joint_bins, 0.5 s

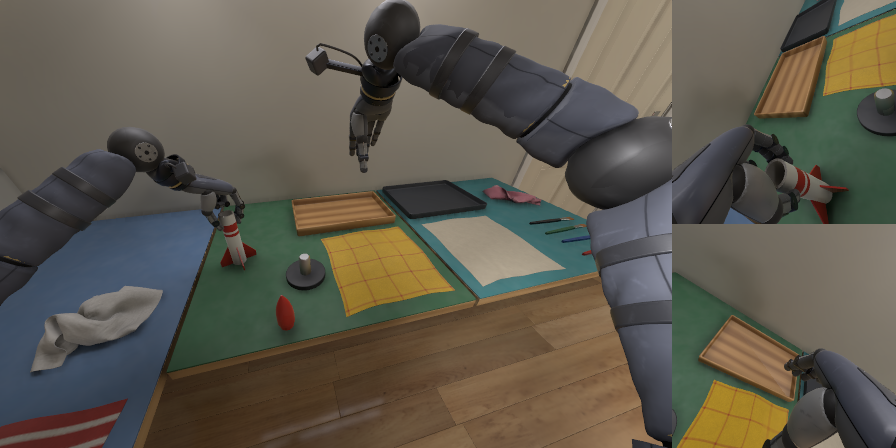R joints 120 23 -86 72 -97 89 -132, 627 -101 1077, 0 0 -100, 100 0 0, 96, tips 15 -12 123, 21 106 124, 4 106 125, -13 107 122, -28 104 102. L joints 88 45 -63 82 87 -78 -3, 628 217 928, 0 0 -100, -78 63 0, 27, tips 15 -27 124, 24 -69 125, 6 -69 125, -10 -40 64, -21 -39 57. Torso joints 493. Base. Head -5 33. Camera 139 -8 1224, 84 -7 -54, -9 -100 0

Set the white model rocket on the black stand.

128 128 128 128 128 128 128 255 128 128 128 128 128 128 128 128 128 128 128 128 128 128 128 139 122 131 120 131 116 129 30 128 128 128 128 130 127 128 131 127 128 127 124 128 128 126 128 128 128 128 128 128
